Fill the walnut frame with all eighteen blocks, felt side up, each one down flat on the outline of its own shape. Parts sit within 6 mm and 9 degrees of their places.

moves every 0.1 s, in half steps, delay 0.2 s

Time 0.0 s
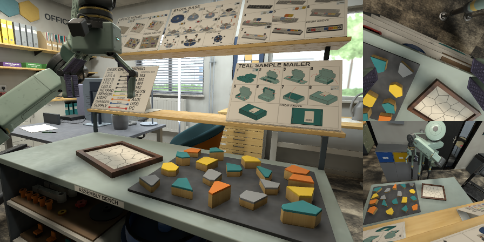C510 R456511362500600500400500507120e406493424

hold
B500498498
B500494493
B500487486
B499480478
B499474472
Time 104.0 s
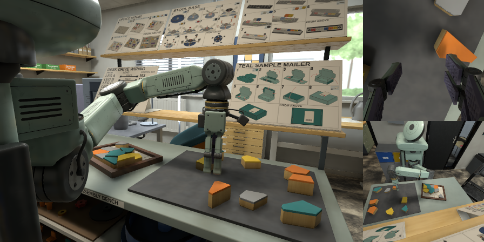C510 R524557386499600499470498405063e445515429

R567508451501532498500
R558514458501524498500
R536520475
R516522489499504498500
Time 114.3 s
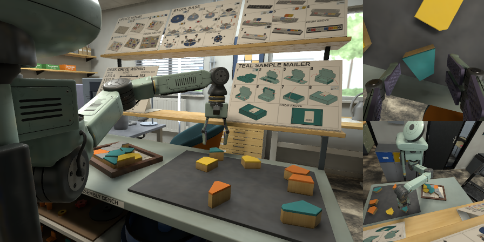C510 R534557447499600499401500517067e448513427

hold
hold
hold
R498502499
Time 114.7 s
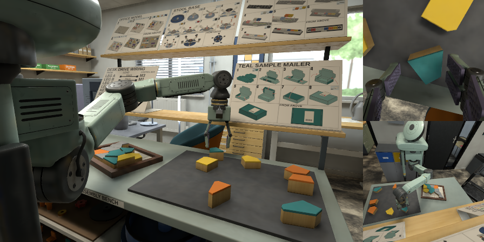C510 R536560447500600500401500517067e449514428

R494506495
R494514495
R498520499500502500500
R500520500
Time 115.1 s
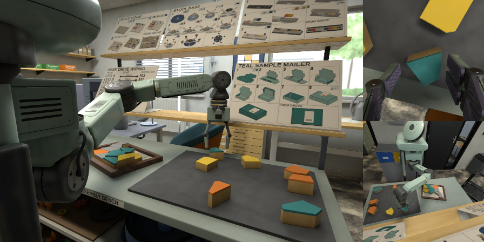C510 R535561446500600500401500517067e448514428

R500516500
R500512500
R500508500
hold
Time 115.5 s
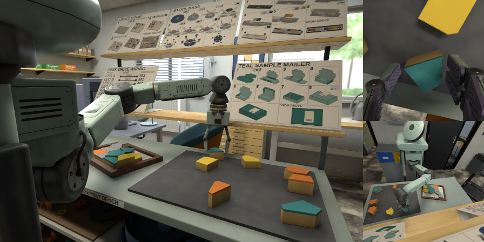C510 R535565446500600500402500518067e447516429

hold
R500500500500500500460
R500500500500500500460
R500500500500500500460
R500500500500500500460
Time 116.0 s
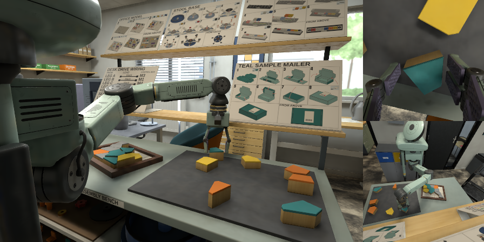C510 R535565446500600500402500518067e447516429

R500500500500500500460
R500500500500500500490
R500498500500500500490
R500482500500500500490
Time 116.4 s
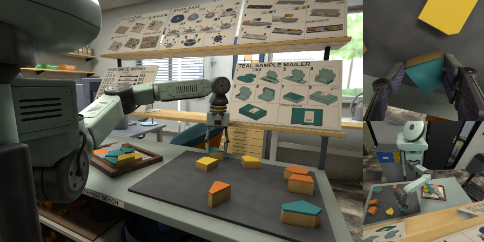C510 R535565446500600500402500518055e447516429

R498464501
R487450504
R471442509500498500500
R440454516500494500500
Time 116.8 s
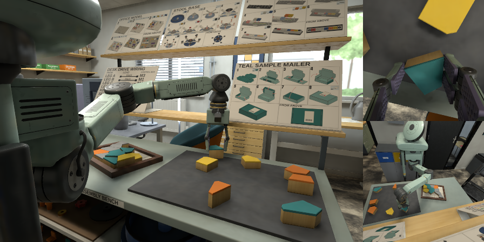C510 R535562446500600500402500518055e447515428

R411470522500492500500
R395486527500488500500e407486494
R392494528498486501500e403490489
R392498528498486501500
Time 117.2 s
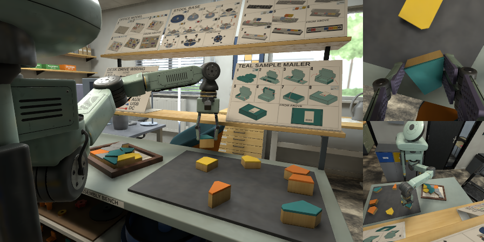C510 R523552449501600500401500514055e437510427

R392500528499488502500
R392502528501486502500
R389500527500486500500
R393500526498486501500
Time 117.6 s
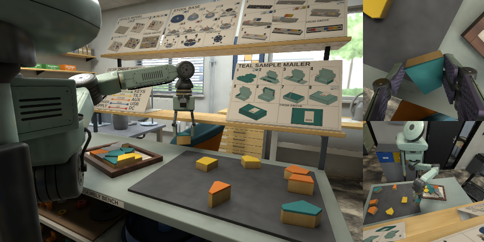C510 R499551455501600500400501505055e416509425

R393500528499486502500
R393500528501488502500
R390500529501486502500
R392502528500486500500
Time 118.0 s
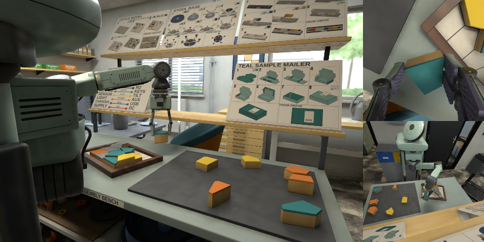C510 R476551461501600500400501494055e399511419

R396504529500488500500
R409510523501490502500
R424516518499492502500e465506475
R453522512
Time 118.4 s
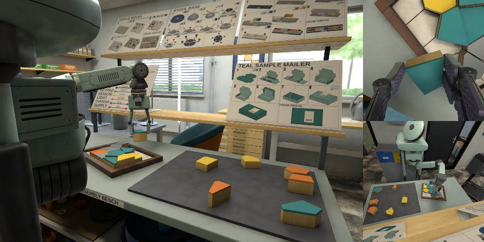C510 R453552467501600500401501484055e385514411

R481522506500498500500
R494518502
R498508501
R500502500
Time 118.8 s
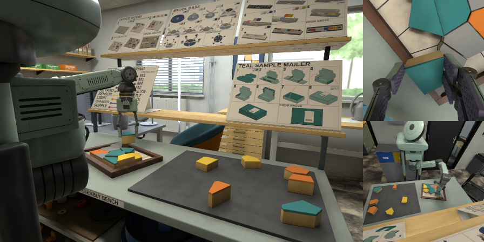C510 R442556470500600500402500481055e379516408

hold
hold
R502504499501498502500
R502510501
R501520502
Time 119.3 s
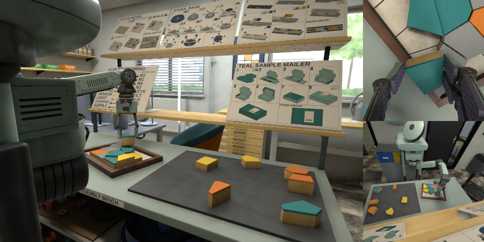C510 R441557470500600500402500480055e379516408

R500526500
R500526500
R500522500
R500514500
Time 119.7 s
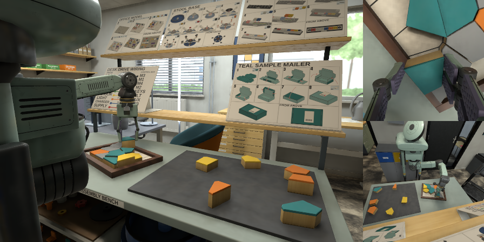C510 R442562470499600500402499480055e379518408

R500508500
hold
hold
R500504500500500500510
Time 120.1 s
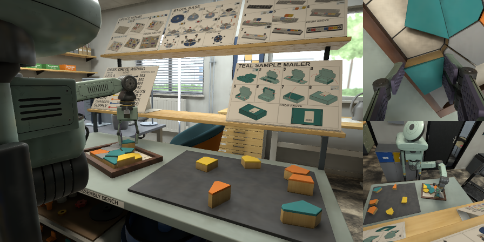C510 R442564470500600500402500480055e378519408

R500504500500500500505
hold
hold
R500490500
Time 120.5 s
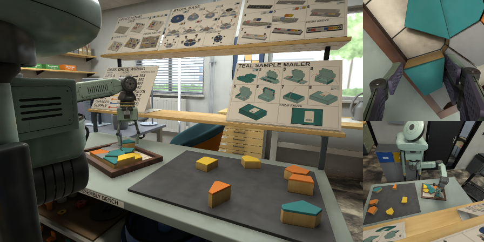C510 R442565470500600500402500480060e378520408

R500476500
R512464497
R535464490
R561472480500502500508
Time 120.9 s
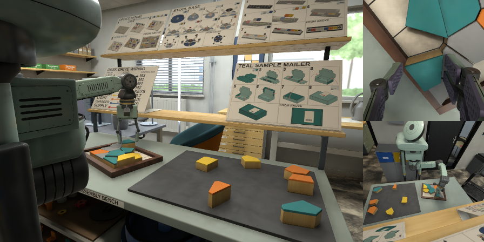C510 R442562470500600500402500479060e378519408

R584482473
R597492469500504500500
R602498470500506500500
R602500470500506500500
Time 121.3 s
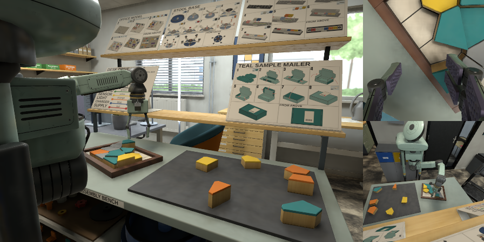C510 R456556465500600500402500481067e384514412

R605500467500506500500
R603500467499506498500
R602500470499506498500e570488525
R602500470499506498500
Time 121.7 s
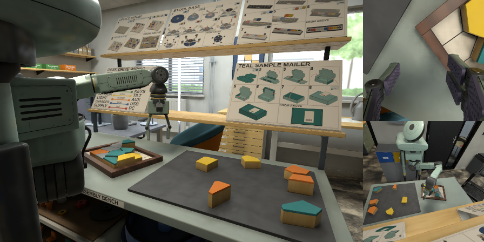C510 R479556459499600500401499485068e397512419

R601500468500506500500
R601500468500506500500
R602500470499506498500
R603500467501506498500
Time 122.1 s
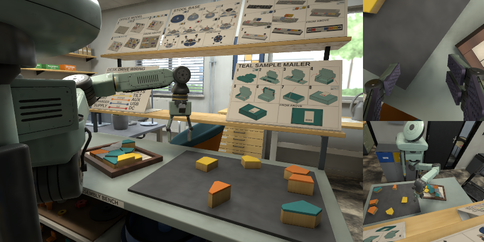C510 R501556452499600500401499490068e414510424

R603500467501506498500
R599500468500506500500
R601500468500506500500
R602500470501506498500
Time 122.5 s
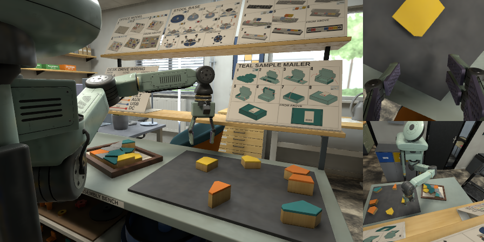C510 R523556445500600500400500494068e433510427

R604500469501506498500
R600502470500506500500
R599506468500506500500
R590512471501504498500
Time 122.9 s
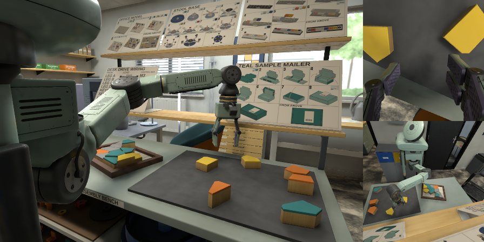C510 R545556438499600500400499498068e454511425

R573520478501502498500
R552526485
R525528493
R506522500
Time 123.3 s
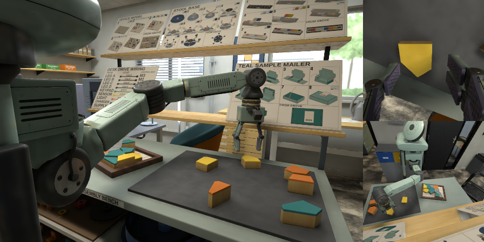C510 R563559432499600500400499501068e474514420

hold
hold
hold
R499508498
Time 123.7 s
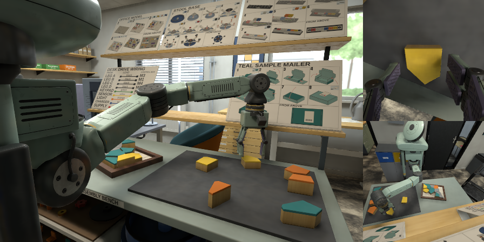C510 R564563432500600500400500501068e476516419

R499518496
R499524496500502500500
R499522498
R500516500
R500510500500500500460
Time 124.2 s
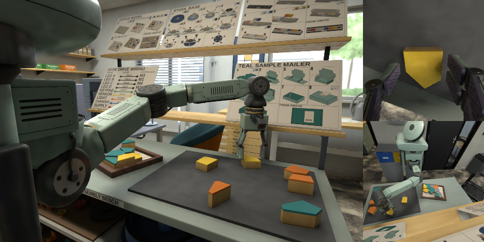C510 R564566431500600500400500502068e475517420

R500504500500500500460
R500500500500500500460
R500500500500500500460
R500500500500500500460
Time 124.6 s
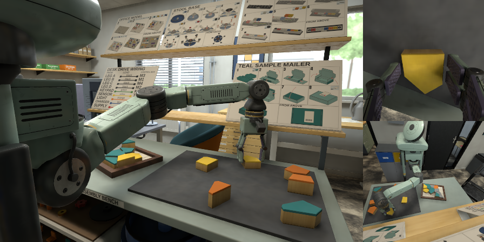C510 R564568431500600500400500502064e475518421

R500500500500500500490
R500498500500498500490
R498484501500496500490
R494464500499492498500
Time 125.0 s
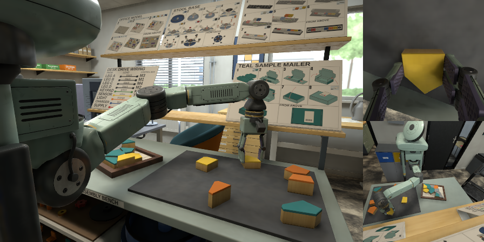C510 R564568431500600500400500502056e475518421

R478442504499480498500
R455430509500466500500e462450499
R427438515501450502500e433450507
R406458520500438500500e411460516
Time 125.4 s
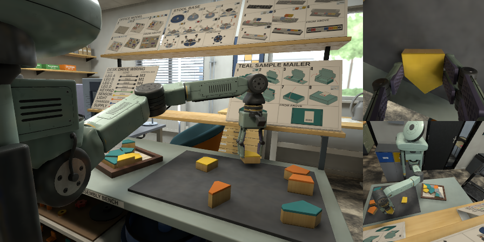C510 R562561432501600500400501494055e473515420

R395480525498430501500e398482522
R390492524498428501500e396498523
R392498524498430501500e396500516
R390500524498428501500e398510514
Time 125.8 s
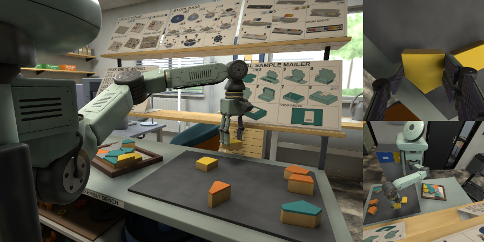C510 R544552436501600501412501452055e455506423

R390500524499428502500e399508505
R390502524499428502500
R392500522498430501500
R392500522498428501500e404512487
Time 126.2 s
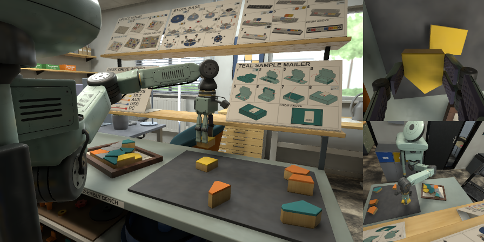C510 R520551441501600501449501414055e432507426

R390500524498428501500e408516484
R393502526498430501500e412502472
R390500524499428502500e413490461
R390500524501428502500
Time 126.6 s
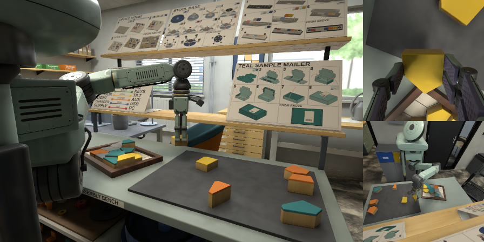C510 R497552446501600500499500400055e411508422

R392502524500432500500
R396508523498440501500
R410516519499452502500
R427524515501464502500
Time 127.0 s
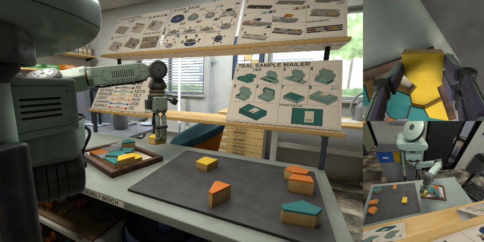C510 R474552451501600500550500413055e392506413

R459526510500482500500
R483526505500492500500
R496518501
R500508500
